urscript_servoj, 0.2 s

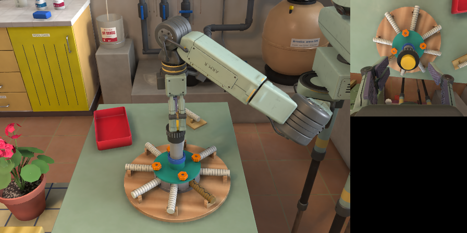R joints -68 114 65 88 65 114 142, 671 155 246, 0 0 -100, 15 -99 0, 84. Torso joints 606. Base. Camera 626 929 775, 5 -83 -56, -100 -4 -2
servoj([-1.1920, 1.9856, 1.1338, 1.5292, 1.1335, 1.9883, 2.4709])
rq_move(77)
set_torso([0.606])
set_base([0.000, 0.000, 0.0000])

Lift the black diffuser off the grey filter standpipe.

servoj([-1.2070, 1.9477, 1.1523, 1.5833, 1.1559, 1.9545, 2.4560])
